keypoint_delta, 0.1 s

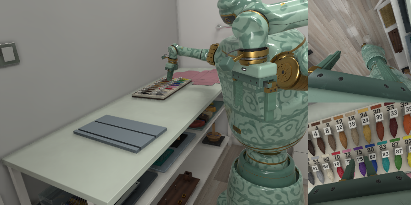R 72 412 1661, -22 97 13, 51 0 86, 29. L 232 240 570, 4 100 1, -26 0 97, 110. Base. Camera 490, -3 33 94, 100 10 0

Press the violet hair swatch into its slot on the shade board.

R499494500 L500500500 B500500500
